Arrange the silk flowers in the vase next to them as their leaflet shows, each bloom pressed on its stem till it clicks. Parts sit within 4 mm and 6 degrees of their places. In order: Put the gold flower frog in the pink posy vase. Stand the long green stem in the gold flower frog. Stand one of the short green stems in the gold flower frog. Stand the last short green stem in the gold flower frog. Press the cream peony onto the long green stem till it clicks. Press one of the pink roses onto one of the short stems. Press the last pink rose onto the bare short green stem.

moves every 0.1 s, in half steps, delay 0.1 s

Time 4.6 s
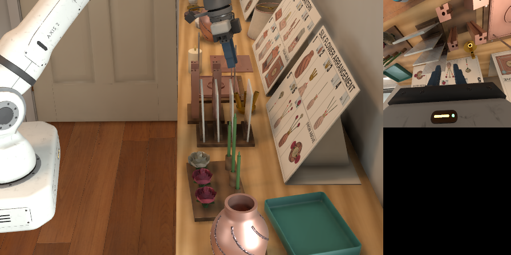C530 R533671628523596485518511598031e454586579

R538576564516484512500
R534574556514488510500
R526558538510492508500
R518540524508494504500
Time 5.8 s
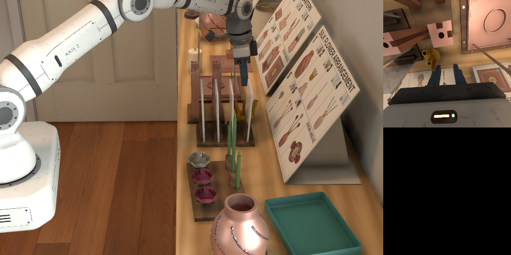C530 R542690643514599499506500600031e465607586

R508502496502522500500
R508502496502526500500
R510502494500530500500
R510504494500534500500
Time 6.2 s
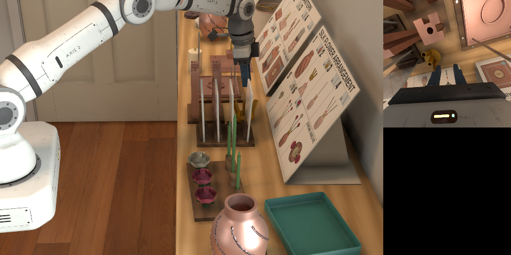C530 R543691642513599497524500597031e466609586

R510506494500538500500
R510502494500540500500
R510504494500540500500
R510504494502538500500
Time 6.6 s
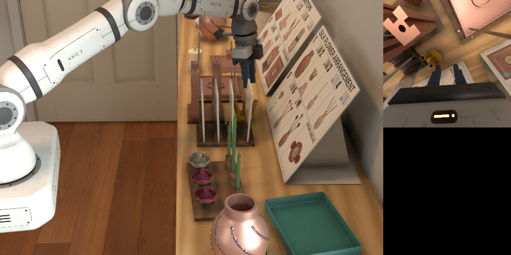C530 R545692641512599494550500587031e468615587

R508502494502538500500
R508502494500540500500
R506504494500540500500
R506504494500538500500
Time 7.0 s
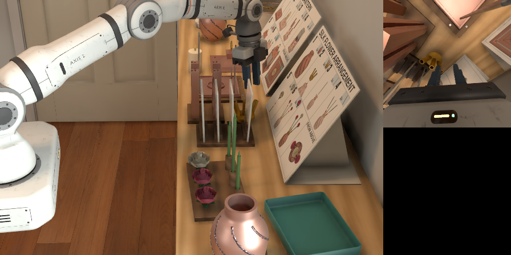C530 R547693639510599491572499569031e470620587

R506500492502538500500
R506502492500538500500
R504502492500540500500
R502500490500540500500
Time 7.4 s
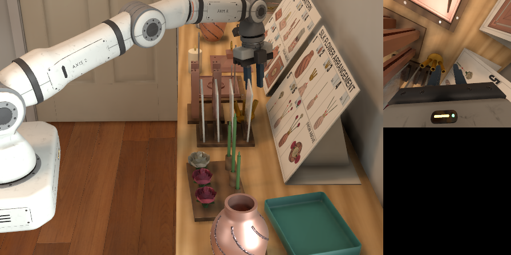C530 R548693638507599489588499547031e471625587

R498498490502538500500
R496496490502538500500
R492496492500540500500
R492496492500540500500
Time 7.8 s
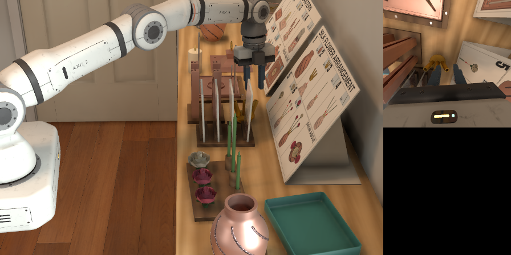C530 R548693636504599489598498520031e472625586

R492498492500538502500
R490496494502538500500
R490498494502538500500
R490494494500538500500
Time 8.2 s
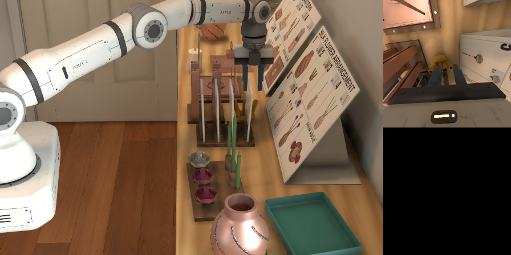C530 R546692635501599489600499492031e472622585

R490496492500540502500
R490496494500540500500
R490494492502538500500
R490494492502538500500
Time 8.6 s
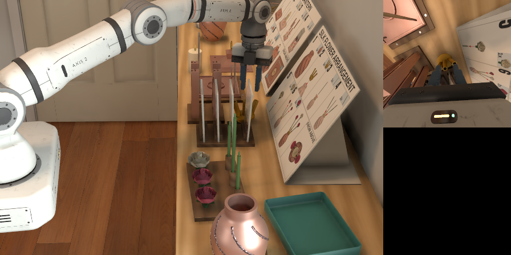C530 R544691633497599489594499465031e472619584

R492496492500540500500
R492496492500540500500
R492498490500536500500
R494498488502534502500
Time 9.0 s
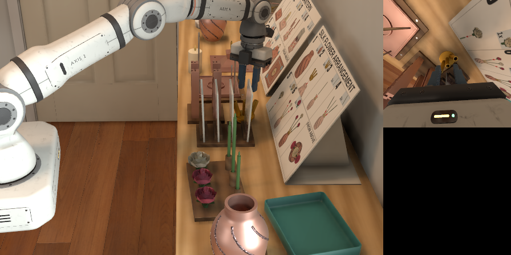C530 R542691631494599491580499440031e471616583

R494496490502530500500
R496498492500522500500
R498498496500514500500
R500500498
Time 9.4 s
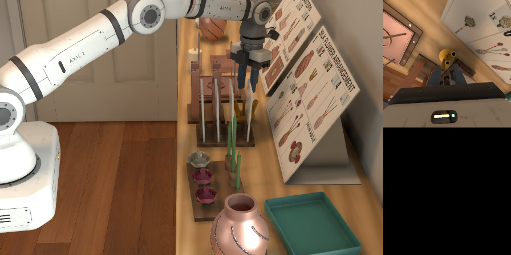C530 R541690630493599493569500428031e471613581

hold
hold
hold
R500514500
R498532498
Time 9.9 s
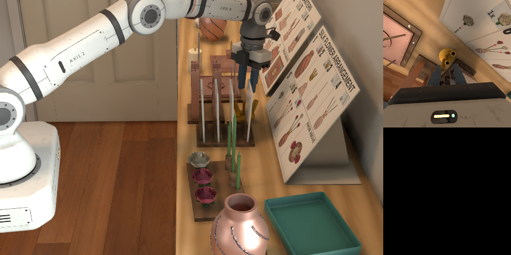C530 R541691630493599493568500427031e471613581

R498544498
R498544498
R498540498
R498532498
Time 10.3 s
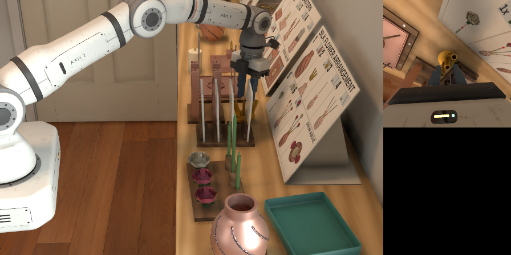C530 R541699629492599493569500427031e472616582

R498516498
hold
hold
R500500500500498502470
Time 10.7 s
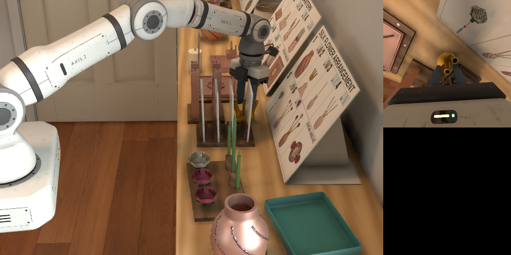C530 R541702629493599493569500427031e472617582

hold
R500500500500500500500
hold
hold
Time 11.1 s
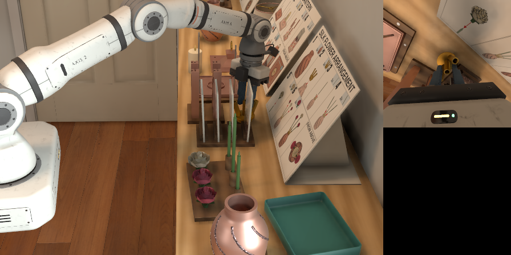C530 R541702629492599493569500428016e473617582

hold
hold
hold
R500478500
R500452502
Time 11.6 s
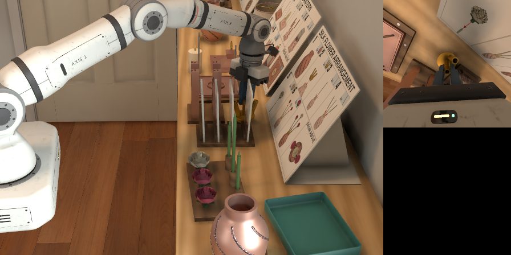C530 R541702629492599493569500428014e472617582

R502422504502496498500
R502406506502492496500
R506392510506482492500
R508386512510472488500
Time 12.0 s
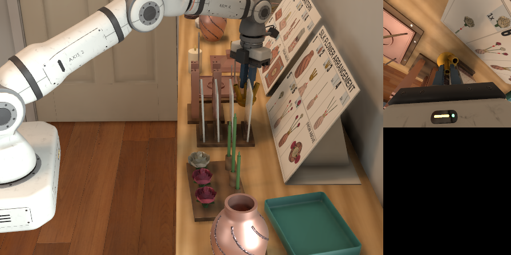C530 R542683631495600495573500432014e470608580

R508384504512466486500
R508384492510464484500
R508388472506466486500
R506394454504466488500
